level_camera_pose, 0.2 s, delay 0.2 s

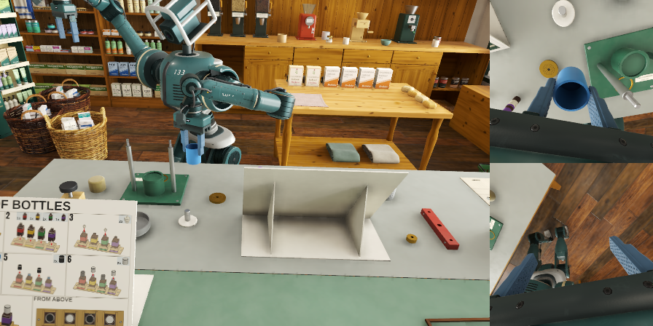R -689 223 1424, 0 100 0, -75 0 67, 110. L -152 490 991, 0 100 -2, -89 1 45, 47. Base. Camera 688, 1 47 88, 100 -3 0
R328556606500600500425500567110 L462622498500600498411501545047 B500500500

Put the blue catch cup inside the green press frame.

L447628517500600499407500538037
